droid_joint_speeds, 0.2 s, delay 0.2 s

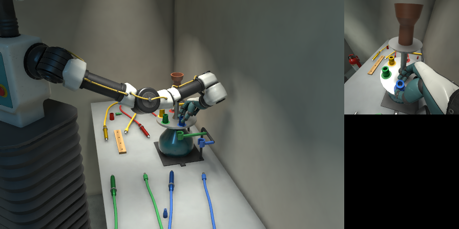R joints 45 39 48 76 -104 -43, 478 -420 223, -35 43 -84, 78 63 0, 28, tips 15 25 124, 24 68 126, 6 67 125, -10 40 66, -21 39 59. Torso joints 432. Base. Camera -749 -1050 922, 78 44 -44, 49 -87 1

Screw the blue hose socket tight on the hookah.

[-0.04, 0.02, 0.05, 0.04, 0.03, 0.05, 0.72, 0.000, 0.008, 0.003, -0.002, -0.015, 0.000, 0.000, -0.012, 0.002, 0.000, 0.000, 0.000, 0.000, 0.000, 0.000, 0.000, 0.000, 0.000, 0.00]
